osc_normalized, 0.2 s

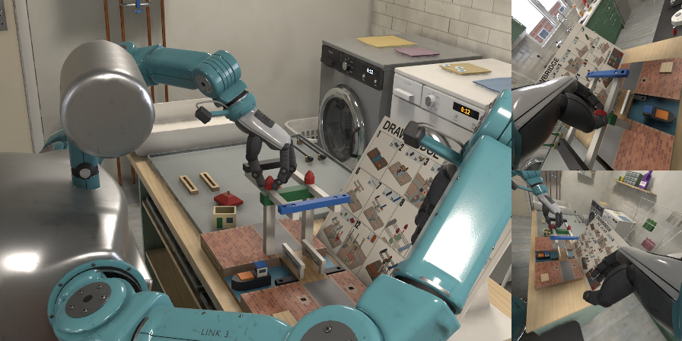R 507 -275 292, -26 27 -93, 71 71 0, 32, tips 15 23 124, 21 70 125, 4 70 125. L 471 142 188, 0 1 -100, -83 56 0, 12, tips 15 -33 124, 21 -60 125, 4 -59 125. Base. Camera 45 -857 673, 34 85 -39, 93 -37 1

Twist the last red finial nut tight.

[0.000, 0.000, 0.000, 0.000, 0.000, 0.000, 0.34, 0.000, 0.000, 0.000, 0.000, 0.000, 0.000, 0.000, 0.000, 0.000, -0.002, 0.004, -0.001, -0.001, 0.000, -0.633, 1.00, 0.000, 0.000, 0.000, 0.000, 0.000, 0.000, 0.000, 0.000, 0.000, 0.000, 0.000, 0.000]
